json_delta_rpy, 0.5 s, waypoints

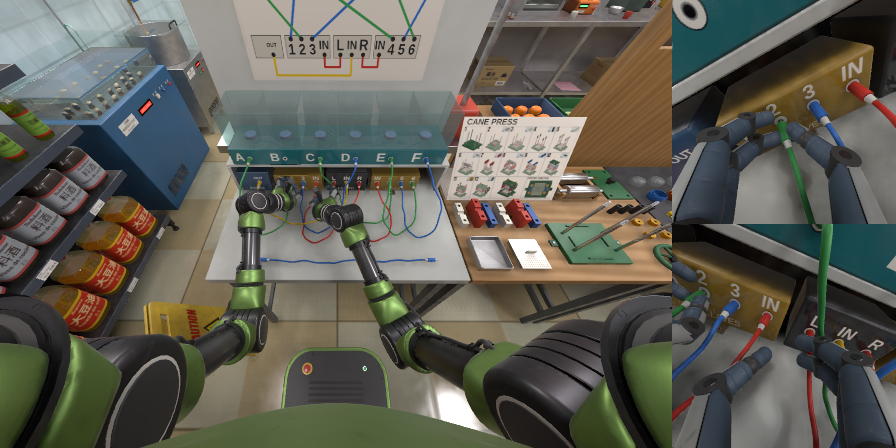R 682 42 878, 93 4 -36, 19 -90 39, 26, tips 0 -22 145, 12 21 147, -12 21 146. L 726 171 878, 93 -8 -36, -26 -84 -47, 8, tips 0 11 146, 12 -19 146, -12 -9 143. Base. Head 0 55. Camera 104 1 1503, 57 0 -82, 0 -100 0

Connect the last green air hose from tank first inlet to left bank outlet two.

{"right": {"position": {"x": 0.2, "y": 0.2, "z": -0.1}, "rotation": {"roll": 0.0, "pitch": 0.3, "yaw": 0.0}, "grip": 0.21, "thumb": {"thumb_x": 0.0, "thumb_y": -0.6, "thumb_z": 0.0}, "index": {"index_x": 0.0, "index_y": -0.3, "index_z": -0.2}, "middle": {"middle_x": 0.0, "middle_y": 1.0, "middle_z": 0.3}}, "left": {"position": {"x": 2.0, "y": 0.0, "z": 0.0}, "rotation": {"roll": -4.7, "pitch": 0.1, "yaw": 0.0}, "grip": 0.00, "thumb": {"thumb_x": 0.0, "thumb_y": -12.4, "thumb_z": -4.9}, "index": {"index_x": 0.0, "index_y": -0.1, "index_z": 0.0}, "middle": {"middle_x": 0.0, "middle_y": 18.8, "middle_z": -9.6}}, "base": {"forward": 0.1, "left": 0.0, "turn_left": 0.0}}
